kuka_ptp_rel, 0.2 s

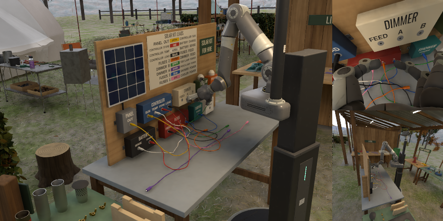R joints -1 37 13 141 20 -61 111, 594 129 221, 80 19 -57, 9 -98 -20, 32, tips 0 -29 157, 30 121 160, 0 27 160, -30 123 158. Torso joints 897. Base. Camera -923 1365 851, 78 -53 -33, -57 -82 -4

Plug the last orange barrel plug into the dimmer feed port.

PTP_REL {A1 2.21, A2 -2.17, A3 1.39, A4 0.57, A5 -1.91, A6 7.97, A7 2.70}
GRIP(29.5)
SET_thumb({thumb_x 0.0, thumb_y 1.5, thumb_z 0.7})
